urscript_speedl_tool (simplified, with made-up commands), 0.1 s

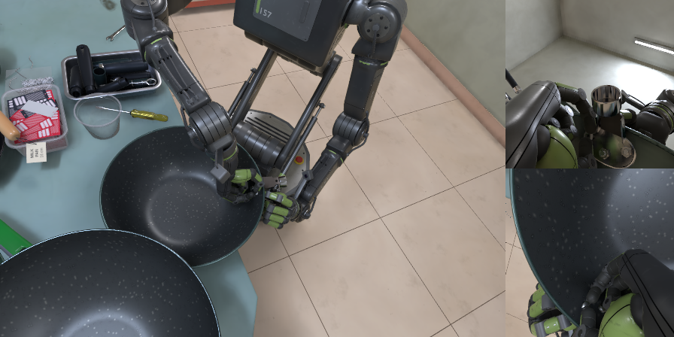R 117 669 363, 86 50 -1, -49 84 -23, 1, tips 17 34 106, 19 55 107, 6 44 67, -10 42 59, -22 40 54. L 117 668 358, -90 -43 4, -29 66 69, 0, tips 12 -38 105, 23 -53 107, 6 -44 74, -9 -41 66, -21 -40 60. Camera 750, 13 83 54, 99 -16 0

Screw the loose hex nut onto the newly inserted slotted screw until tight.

right: speedl(in_tool([0.000, 0.000, 0.000, 0.00, 0.00, 0.00]), a=5)
right: rq_move(255)
right: set_thumb([0.000, 0.000, 0.000])
right: set_index([0.000, 0.000, 0.000])
right: set_middle([0.000, 0.000, 0.000])
right: set_ring([0.000, 0.000, 0.000])
right: set_little([0.000, 0.000, 0.000])
left: speedl(in_tool([0.000, 0.000, 0.000, 0.00, 0.00, 0.00]), a=5)
left: rq_move(255)
left: set_thumb([-0.025, 0.026, -0.001])
left: set_index([0.022, -0.026, 0.000])
left: set_middle([0.000, 0.000, 0.000])
left: set_ring([0.000, 0.000, 0.000])
left: set_little([0.000, 0.000, 0.000])
